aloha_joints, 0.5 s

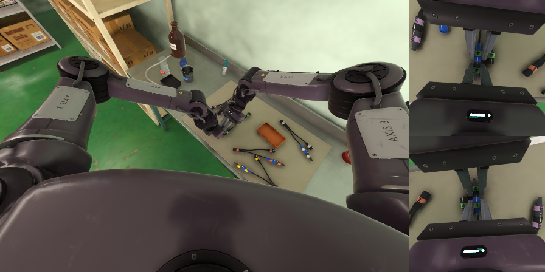R joints 89 13 -123 67 -52 39 14, 489 -32 18, -34 32 -88, 69 72 0, 16. L joints 81 26 -111 103 -45 -25 115, 463 -8 17, 30 -28 -91, -69 -73 0, 15. Torso joints 760. Base. Camera 119 10 628, 45 7 -89, 15 -99 0
[1.419, 0.447, -1.941, 1.789, -0.777, -0.439, 2.006, 0.13, 1.548, 0.228, -2.150, 1.162, -0.903, 0.675, 0.240, 0.15, 0.760, 0.000, 0.000, 0.000]

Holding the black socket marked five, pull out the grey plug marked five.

[1.420, 0.439, -1.937, 1.781, -0.794, -0.430, 2.014, 0.29, 1.543, 0.225, -2.149, 1.152, -0.905, 0.685, 0.241, 0.29, 0.760, 0.000, 0.000, 0.000]
